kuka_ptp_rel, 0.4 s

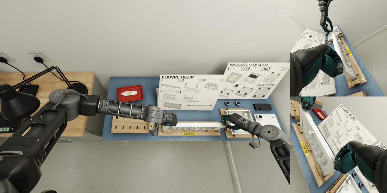R joints 10 60 -30 83 94 -44 -57, 483 -415 970, 1 -1 -100, 68 73 0, 13, tips 15 33 123, 24 61 125, 6 60 124, -10 43 56. L joints 54 23 -97 96 43 -39 17, 392 -78 971, 0 0 -100, -35 94 0, 12, tips 15 -32 124, 24 -61 125, 6 -58 124, -10 -44 55. Torso joints 593. Base. Head 16 67. Camera 216 16 1733, 38 10 -92, 27 -96 0

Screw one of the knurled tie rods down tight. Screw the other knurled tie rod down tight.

R: PTP_REL {A1 -4.89, A2 3.51, A3 -1.19, A4 8.80, A5 -25.87, A6 12.08, A7 44.50}
R: GRIP(0.0)
L: PTP_REL {A1 8.95, A2 -3.74, A3 -7.73, A4 -7.56, A5 36.98, A6 4.99, A7 -43.50}
L: GRIP(0.0)
L: SET_thumb({thumb_x -0.3, thumb_y 2.5, thumb_z 1.0})
